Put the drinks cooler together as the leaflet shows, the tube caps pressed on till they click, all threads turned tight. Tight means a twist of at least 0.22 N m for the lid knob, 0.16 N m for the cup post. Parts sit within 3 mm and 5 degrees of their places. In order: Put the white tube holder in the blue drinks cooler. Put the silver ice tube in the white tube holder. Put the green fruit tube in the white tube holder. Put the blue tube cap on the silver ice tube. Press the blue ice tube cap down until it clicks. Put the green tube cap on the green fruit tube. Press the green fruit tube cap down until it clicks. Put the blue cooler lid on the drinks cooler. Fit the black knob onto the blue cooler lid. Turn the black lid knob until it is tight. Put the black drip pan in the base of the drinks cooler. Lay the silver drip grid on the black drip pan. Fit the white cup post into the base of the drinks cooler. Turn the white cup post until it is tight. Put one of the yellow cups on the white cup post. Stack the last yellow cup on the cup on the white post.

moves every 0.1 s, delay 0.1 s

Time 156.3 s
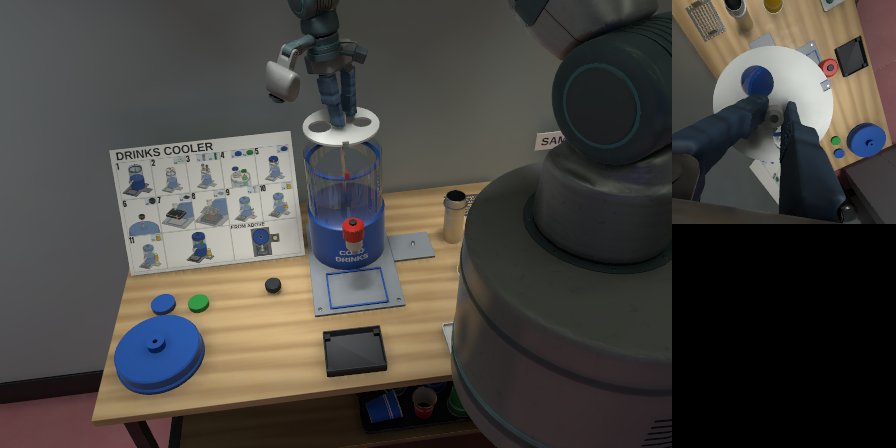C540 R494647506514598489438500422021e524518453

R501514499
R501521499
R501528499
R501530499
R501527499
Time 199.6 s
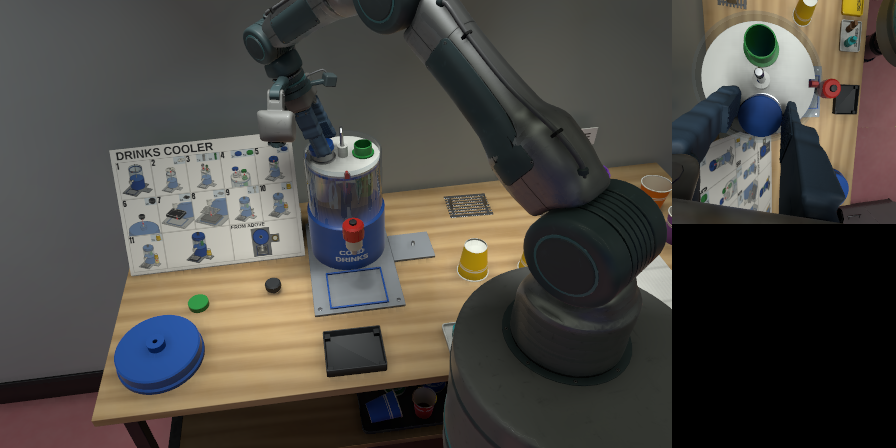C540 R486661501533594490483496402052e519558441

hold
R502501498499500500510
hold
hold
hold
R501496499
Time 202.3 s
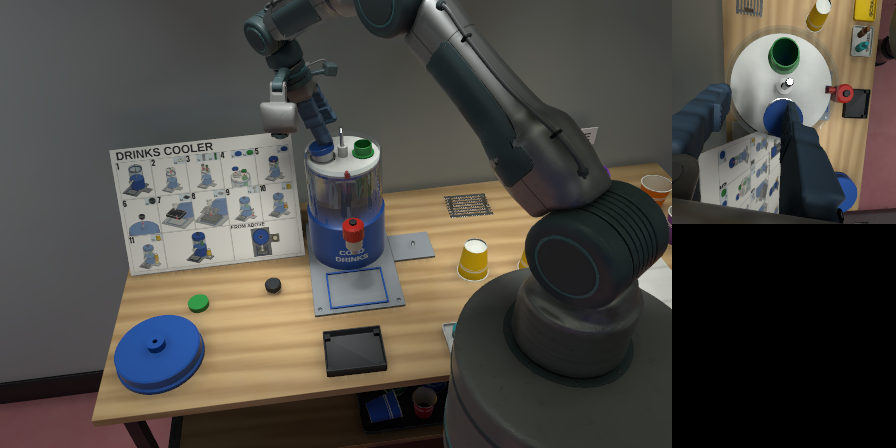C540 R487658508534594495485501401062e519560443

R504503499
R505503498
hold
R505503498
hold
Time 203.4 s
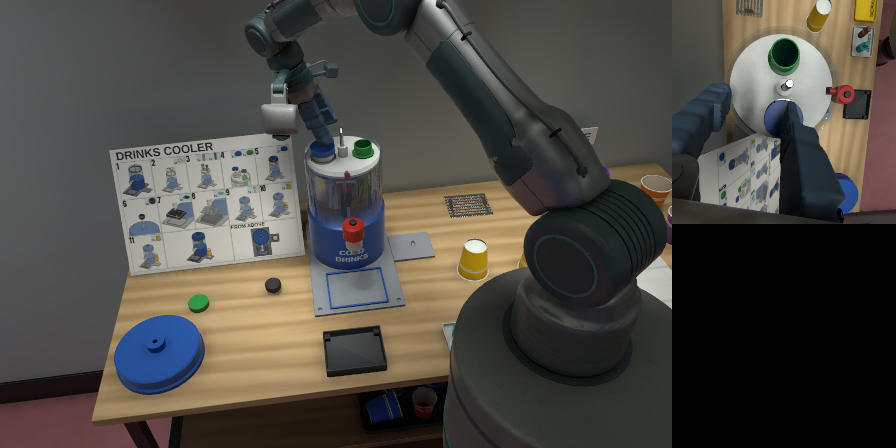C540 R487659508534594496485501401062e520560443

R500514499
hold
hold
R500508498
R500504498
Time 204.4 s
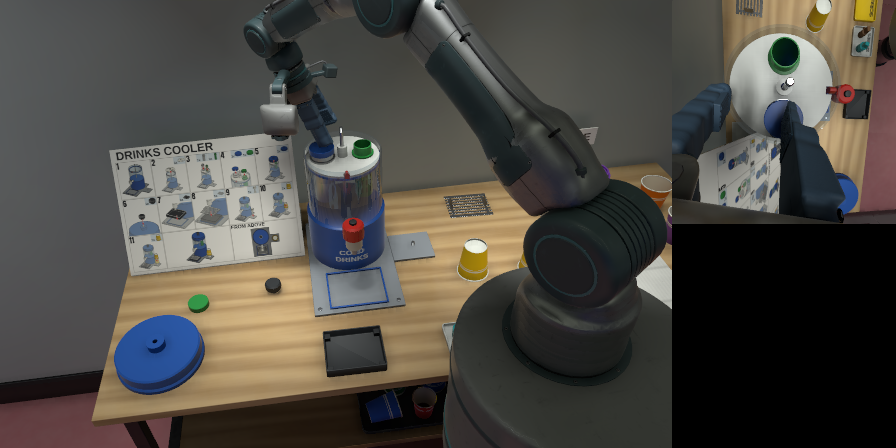C540 R487659508535594496485501401062e519560443

R501498498
R501496498
R501492498
R501487498
R499482498
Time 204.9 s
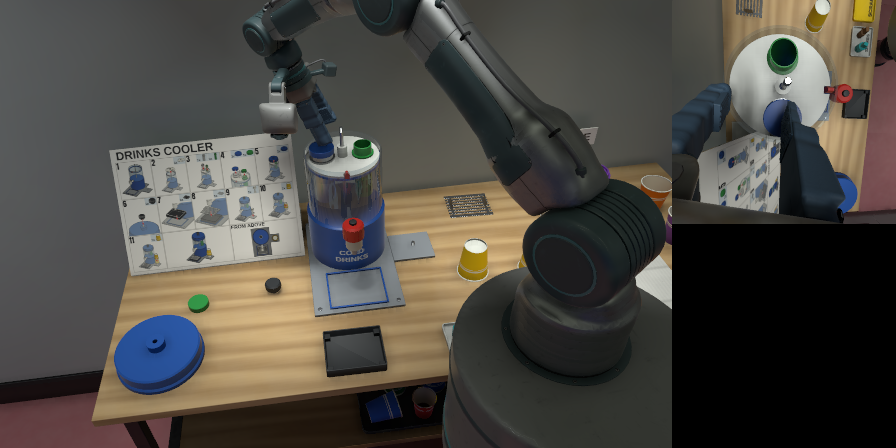C540 R486657508535594496485501401062e519559442

R494481496500502501500
R480486491500507501500
R466494485501512502500
R452503479501517503500
R445510475501521504500
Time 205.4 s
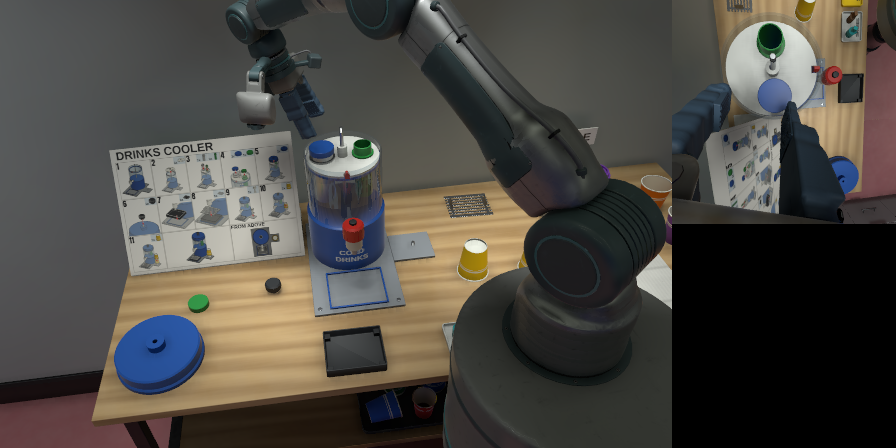C540 R476652504532594493474501403062e517560440

R444519473501524504500
R446527474502526504500
R451534475502529504500
R454540476501531505500
R457544477501532505500
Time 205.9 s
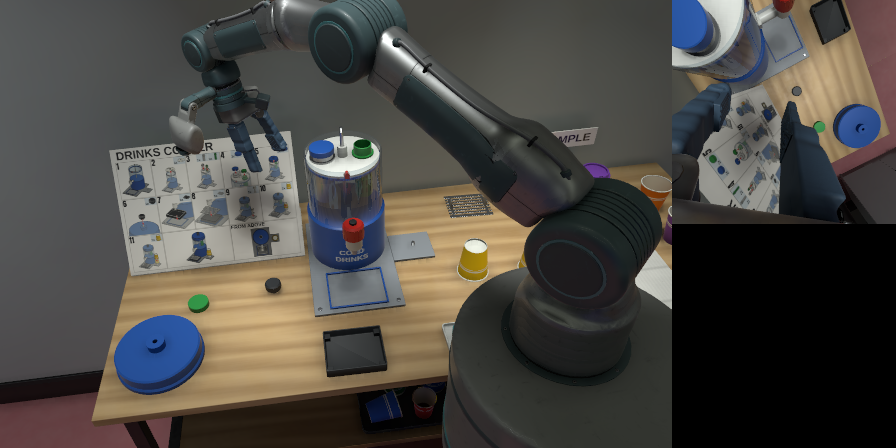C540 R449664491521596483434502425062e504574440

R458546477502532504500
R459546477502532504500
R459547478502532504500
R460547479502533504500
R460548479502533504500
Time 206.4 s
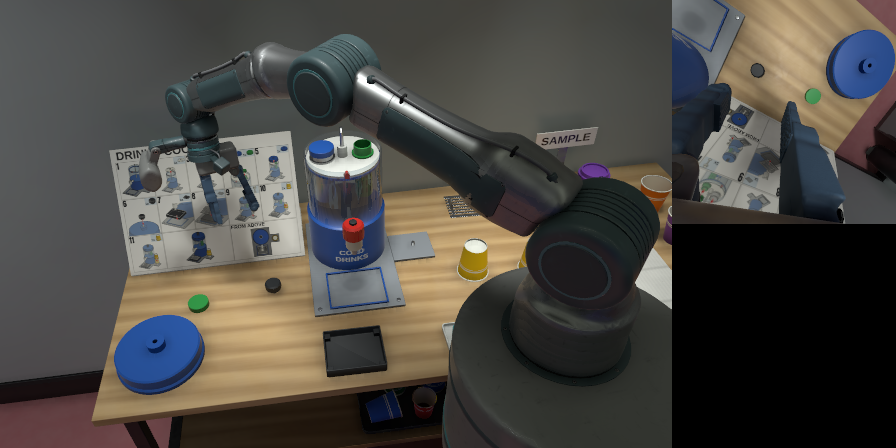C540 R428688479506598479404499471062e495589438

R461548480502533504500
R462547480502532503500
R467543483503530503500
R472537485503526503500
R479527489502520503500
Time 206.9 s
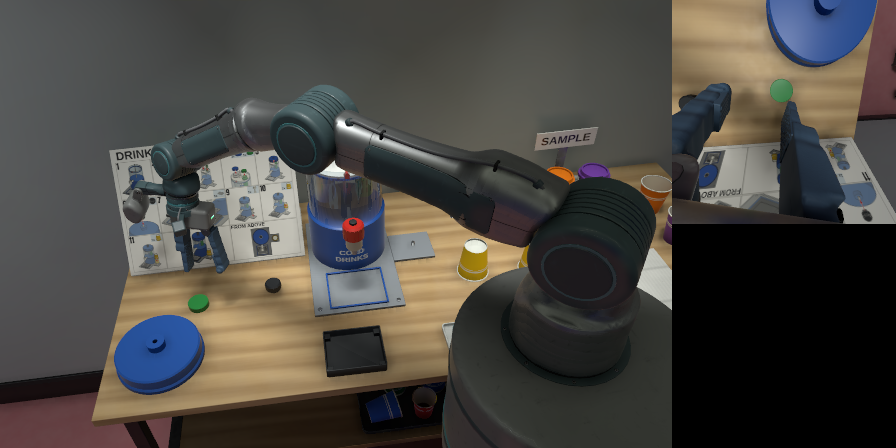C540 R409711469491598483403496525062e488606433

R485519492501514502500
R493510496501508501500
R498504497501503501500
hold
hold
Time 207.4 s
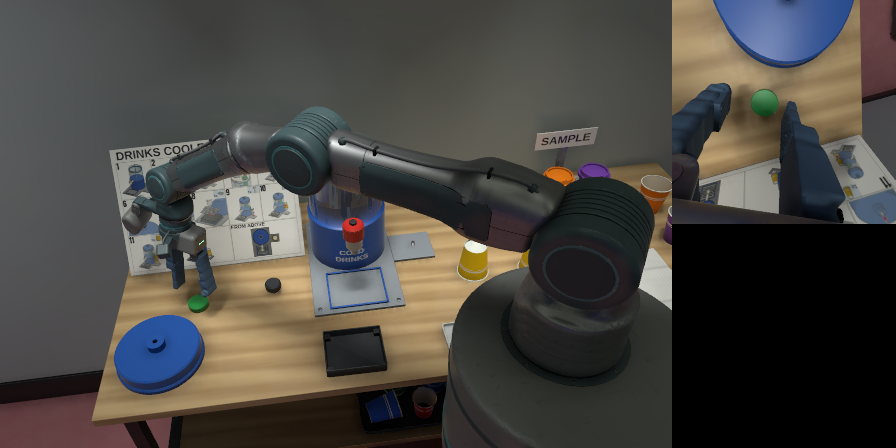C540 R403719466487598487409493542062e485613430

hold
R501506500
R501515499
R502525499
R501526499
R502522499
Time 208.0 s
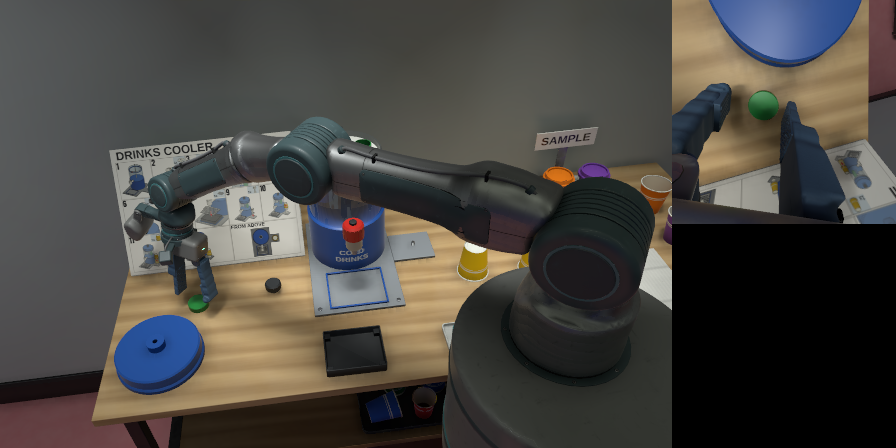C540 R403725466487598487409493541062e485619430

R502514499
R503507499
R505504498
hold
hold
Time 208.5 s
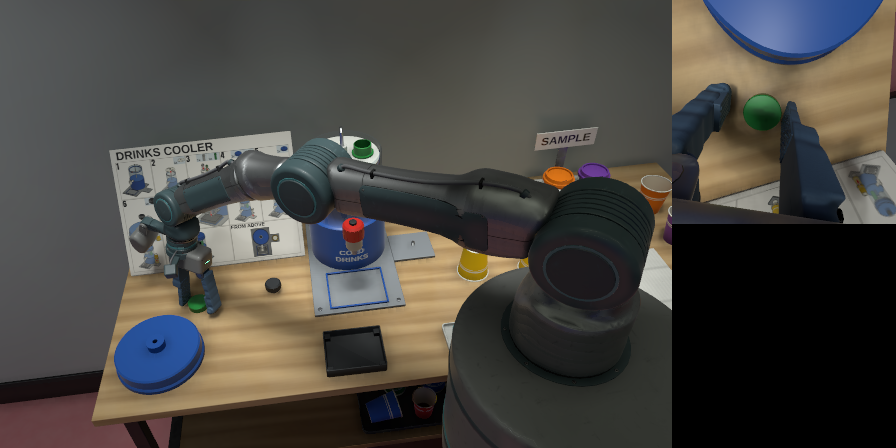C540 R403733466487598487409493541062e485626430

hold
R502498499500500500460
R502498498500500500460
R502498498500500500460
R502497499501500501460
R502497499501500501490
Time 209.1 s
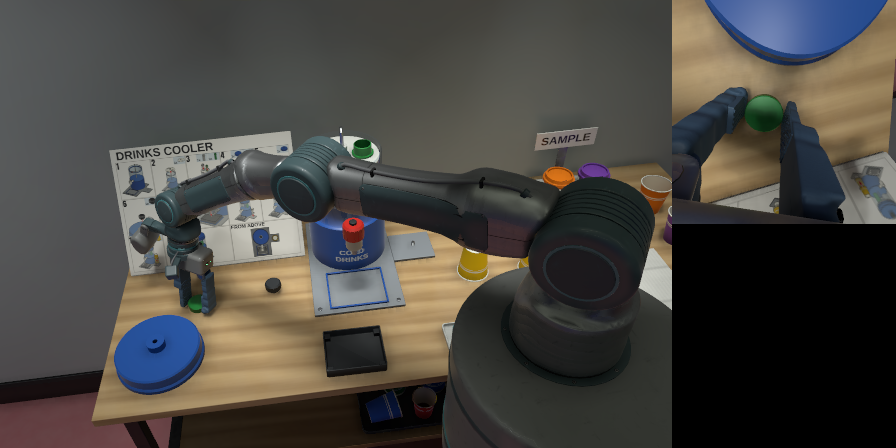C540 R404733466487598487409493541045e485626430

R502497499500500500490
R501498499500500500490
hold
R502498499
hold
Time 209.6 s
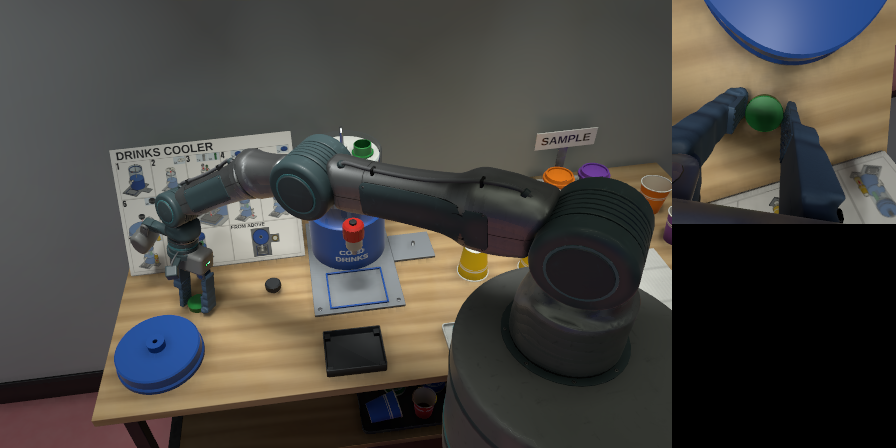C540 R403733466486598488409492541045e485625430

hold
hold
R502480499
R503461499500501500500
R509441500500502500500
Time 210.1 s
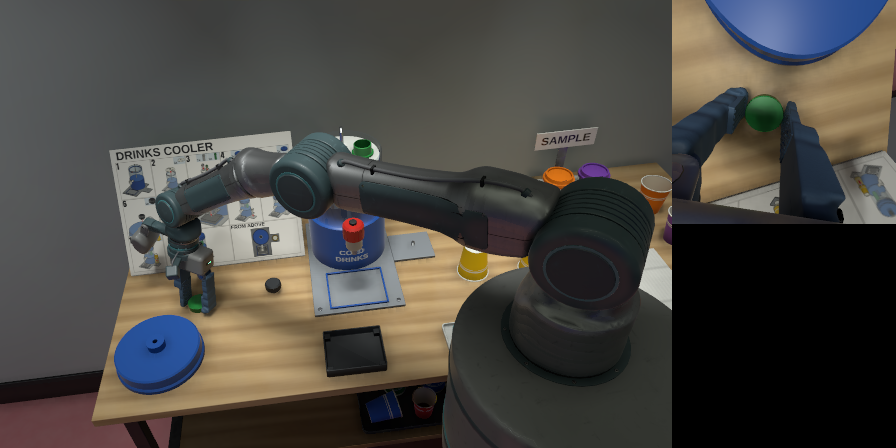C540 R404732466486598487409493541045e485622430

R518437500500503499500
R527435502500505499500
R535439503500508498500
R543444504499510498500
R547447506499512498500
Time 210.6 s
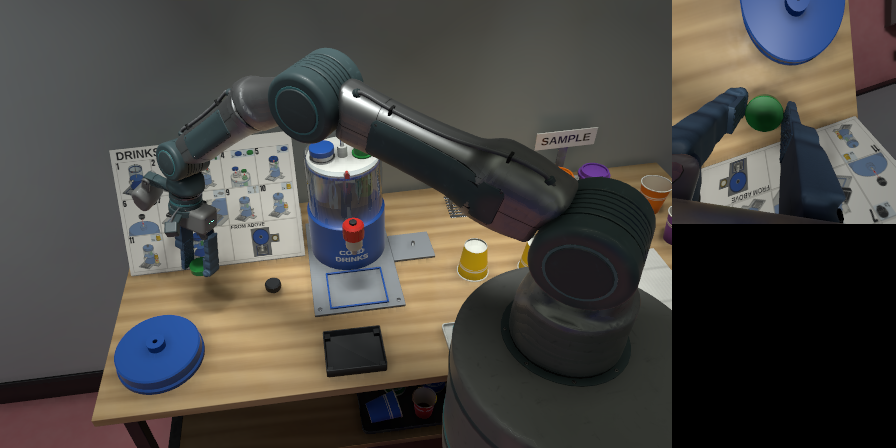C540 R413702467485598489413492548045e490587430

R551451508499513498500
R553453510500514498500
R554455511500515498500
R555456512499516498500
R556459514499516499500
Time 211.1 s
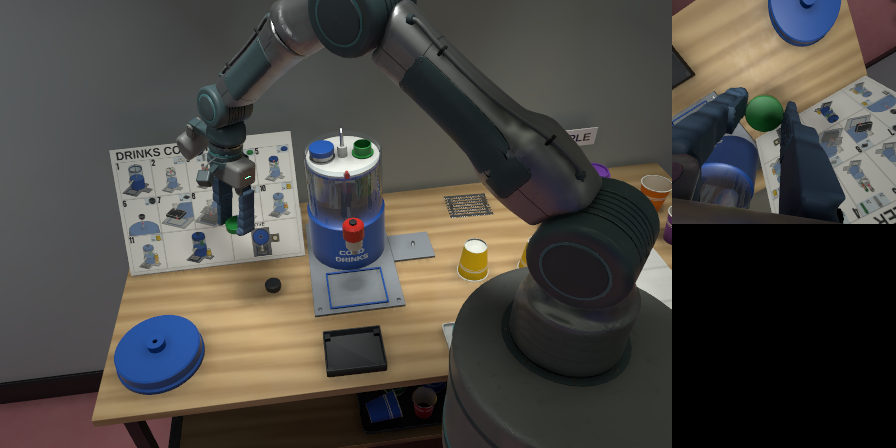C540 R437678472485599493426494567045e508557428

R558462515499517499500
R560465515499518499500
R562468516500518499500
R563471517500519499500
R563475519500519499500
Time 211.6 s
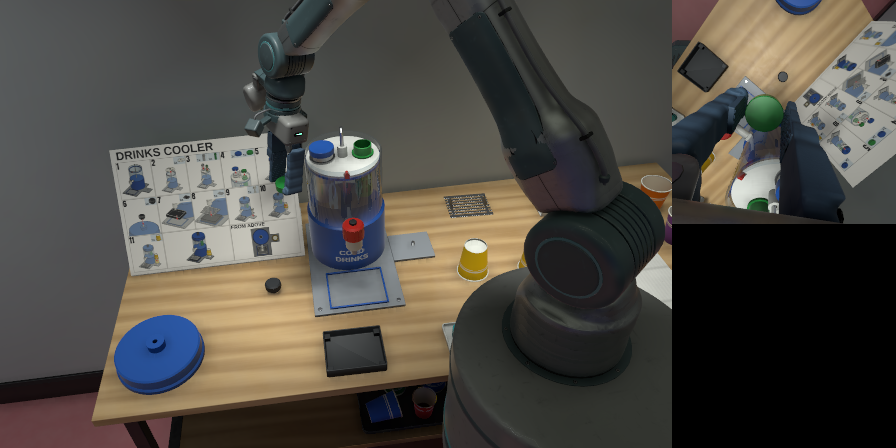C540 R466659480483598496449495586045e529539425

R563480523500520499500
R563484528500521499500
R560490536500523499500
R555496542501524500500
R545502546501523500500
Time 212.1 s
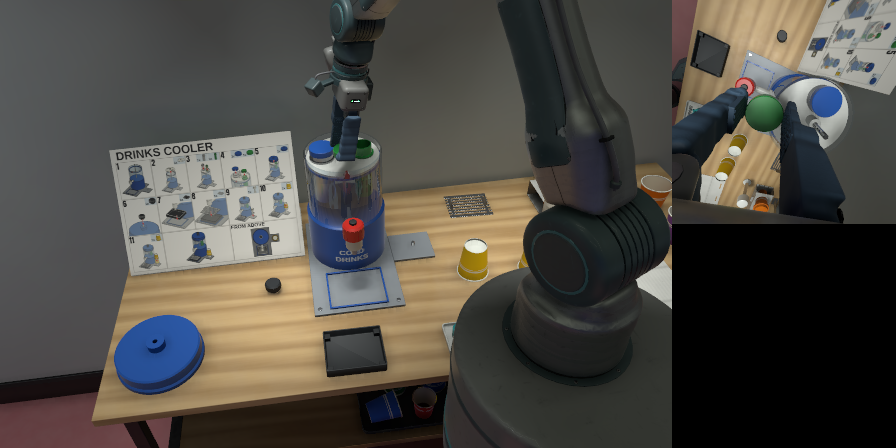C540 R496650493483598502483495598045e546531424

R535506545502520500500
R523508539502516500500
R513508530502512500500
R506504517501507500500
hold
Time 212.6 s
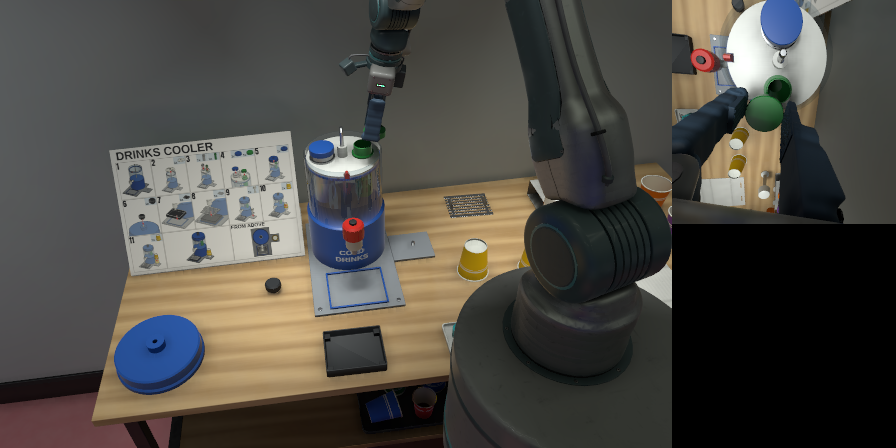C540 R511653513484598509514493599045e550536433

hold
hold
hold
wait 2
R499499499
hold
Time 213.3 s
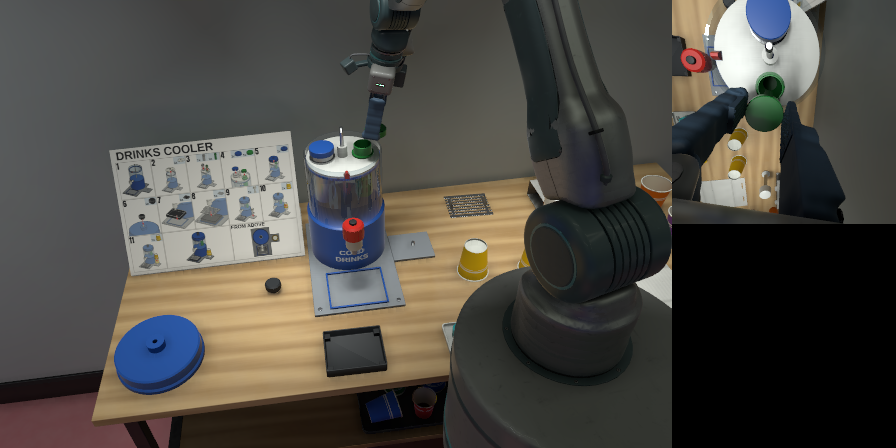C540 R512654515484598510517493598045e550536434

hold
R500499499
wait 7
R496503500
R490506501
R486509502501500499500
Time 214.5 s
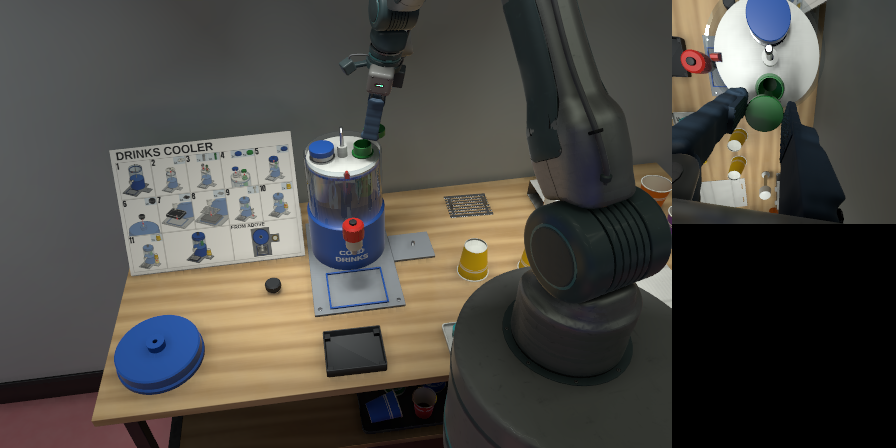C540 R511654515484598510517493598045e550537435

R486508502
R490508500
R494508500
R498507500
R500505499
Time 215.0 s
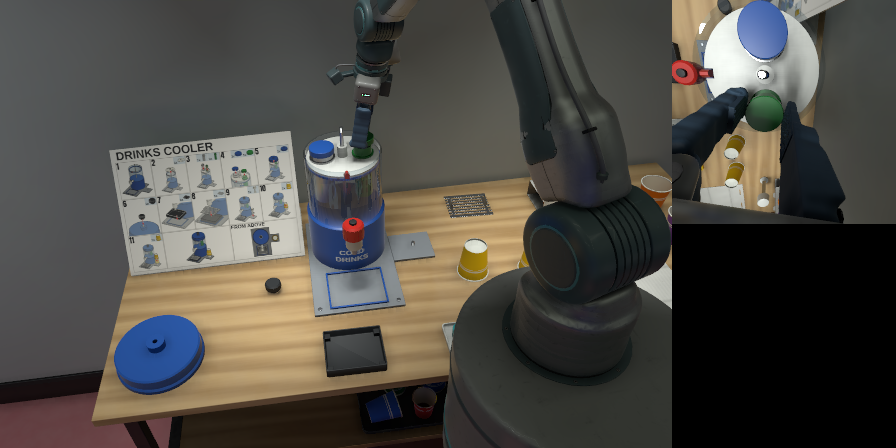C540 R505659516485598511517492598045e546540437

R501504499
R501505499
R501504499
R501502499
hold
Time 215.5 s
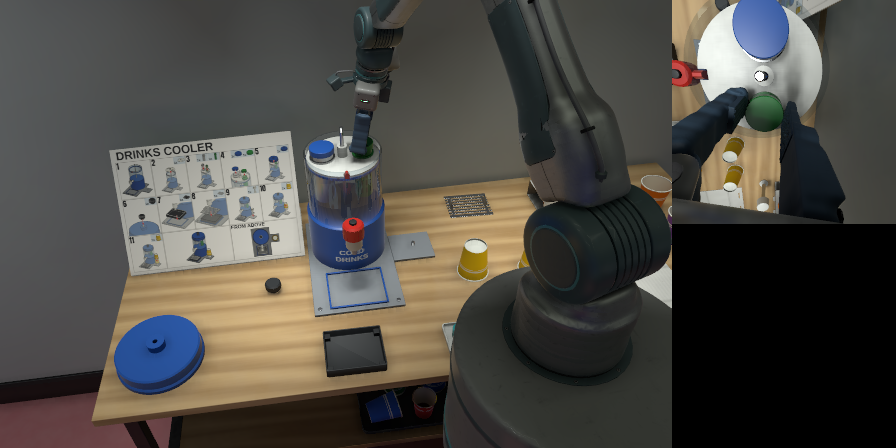C540 R505662516485598510517492598045e545541439

hold
R500500499500500500510
hold
hold
R501499499
R501496500
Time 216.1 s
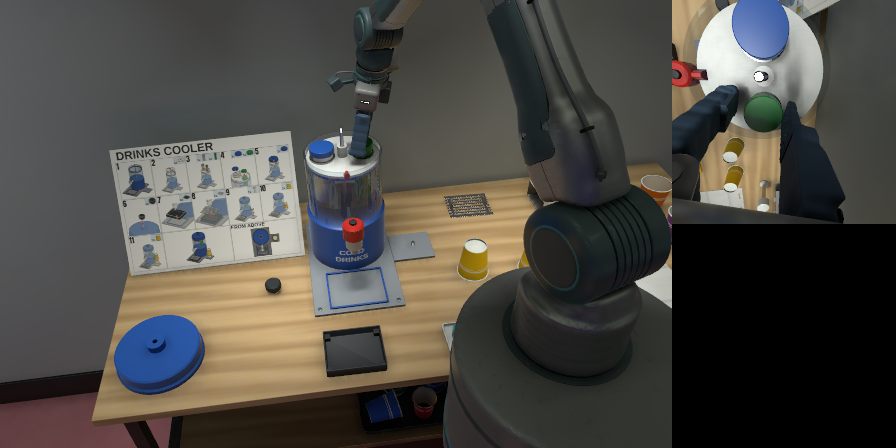C540 R504663516485598510517493598055e545541439

R501493501
R501488501498499501500
R501485499494499501500
R499487493492499501500
R496493485495499501500
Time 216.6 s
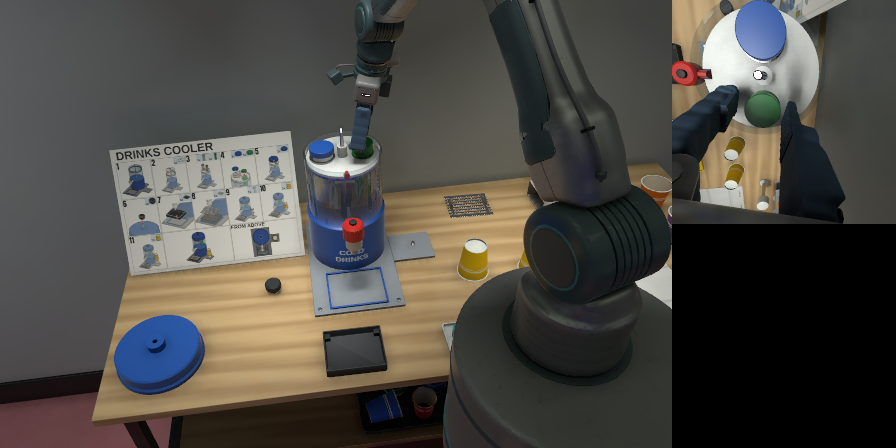C540 R505659516484598507516496599055e546541439

R494498481
R494500483
R496503489
R499507495
R500508498
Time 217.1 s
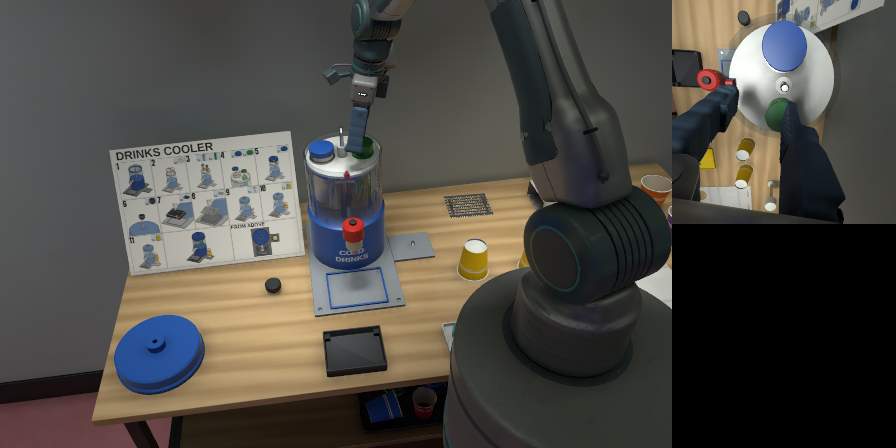C540 R502658509483599502515500599055e545539437

R501509499
R500510499
R500513499
R500514499
hold
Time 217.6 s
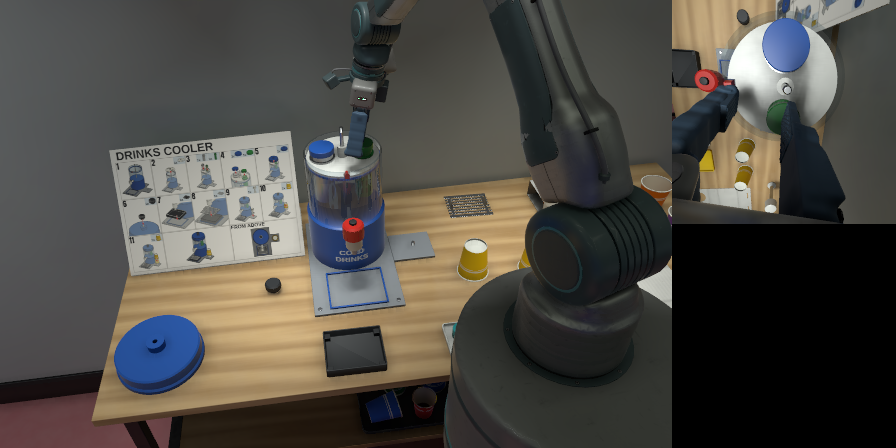C540 R502660509483599503515500599055e545540438

hold
R500507498
R500499498
R500493498
R500485498
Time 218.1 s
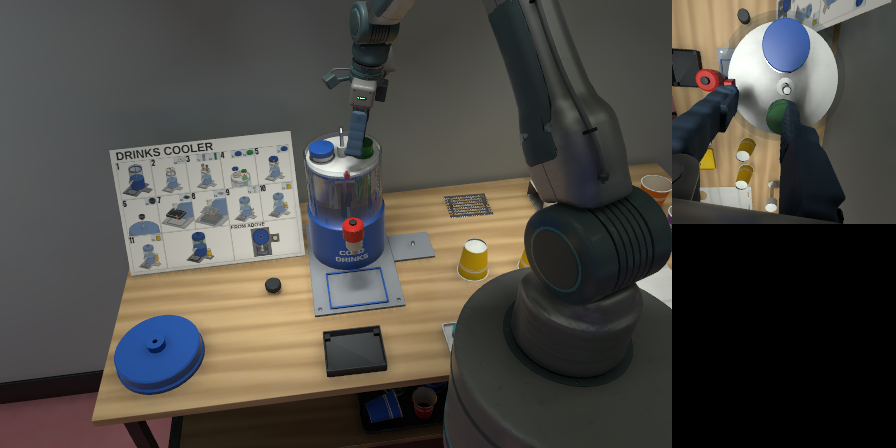C540 R502660509484599502515501599055e545540437

R501471497
R499460496500499500500
R493456494500496500500
R485460489500493499500
R474473483500489499500
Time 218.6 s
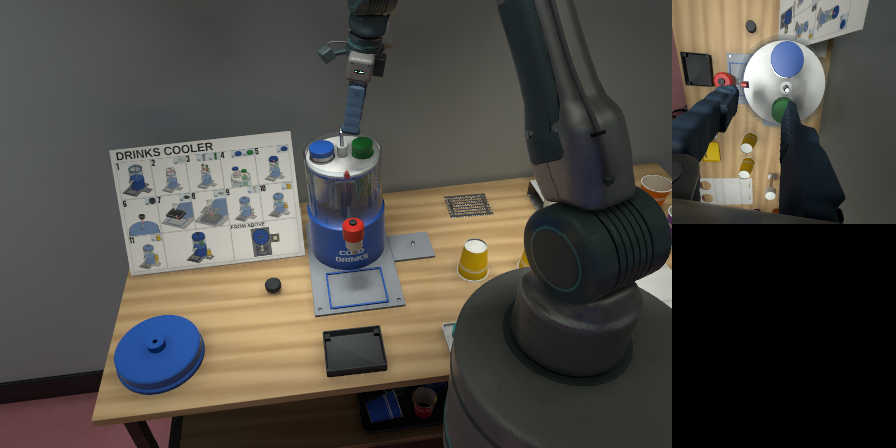C540 R500644508483599502512500599055e547535431

R465488476500485498500
R456506470501481498500
R449517467501479498500
R447525466501479498500
R448528467501480498500
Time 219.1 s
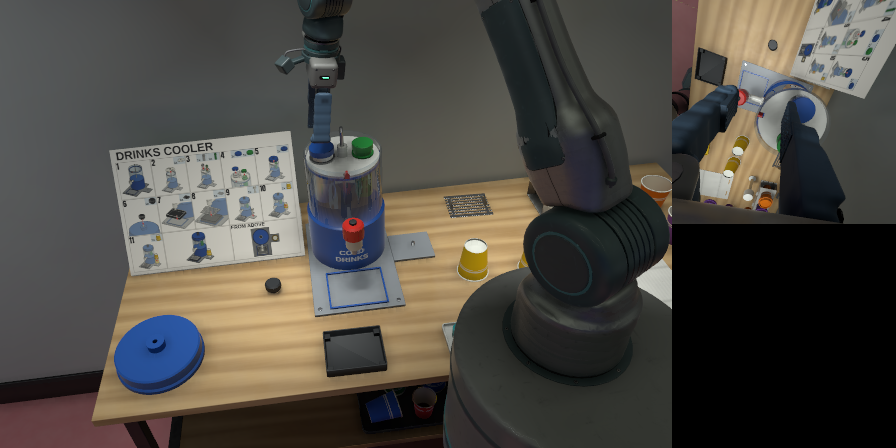C540 R480644494487599499482499598055e539535426

R450531467501481499500
R450532467501481499500
R451533468501481499500
R451533468501481499500
R453534468502482500500
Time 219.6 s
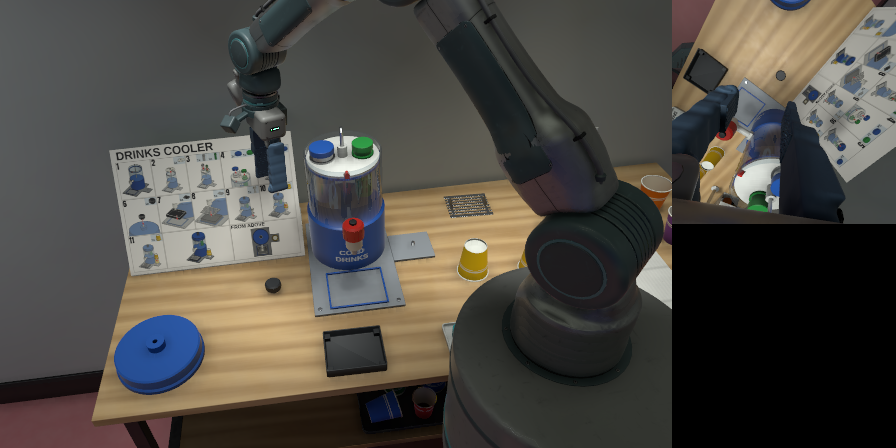C540 R454660478492600497450499586055e521544425

R453535468502482500500
R453535467502482500500
R453535467502482500500
R454534467502482501500
R454535467502482502500
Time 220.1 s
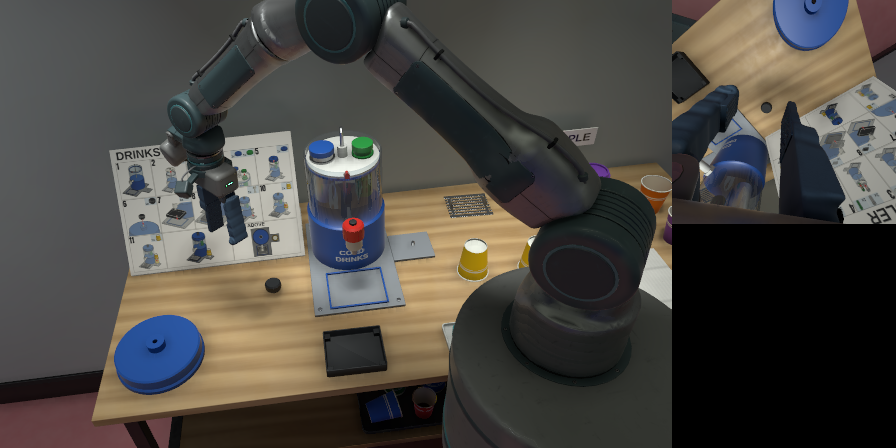C540 R430679461495600498425497566055e502558422

R454535466503481502500
R454535466503481502500
R455535465503482502500
R456535466502482502500
R459533468502483502500
